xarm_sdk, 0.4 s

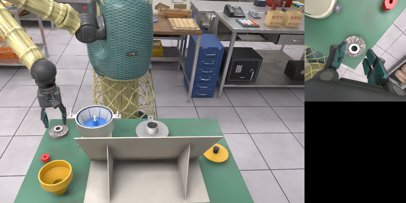R 551 -434 73, -1 0 -100, 1 -100 0, 57. Camera 1412 -339 728, -76 30 -57, 34 94 5
arm.set_servo_cartesian([551.3, -433.5, 73.4, 179.8, 0.3, 0.3])
arm.set_gripper_position(433)

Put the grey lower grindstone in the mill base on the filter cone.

arm.set_servo_cartesian([554.6, -430.0, 35.8, 179.8, 0.2, 0.3])
